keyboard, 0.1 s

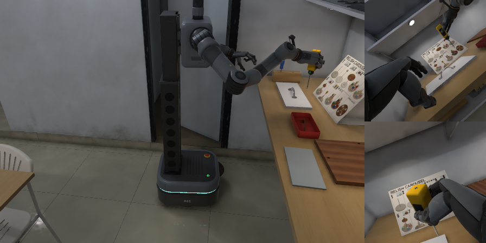R 714 419 1432, 55 53 64, 80 -10 -60, 36, tips 24 19 123, 26 71 125, 6 70 124, -14 68 120. L 452 550 1785, 57 79 -22, -74 61 28, 68, tips 17 -4 123, 27 -89 125, 6 -89 125, -13 -40 66. Base. Camera 702, 0 48 88, 100 1 0

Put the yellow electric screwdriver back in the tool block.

R> x15 B 1 0 0.5
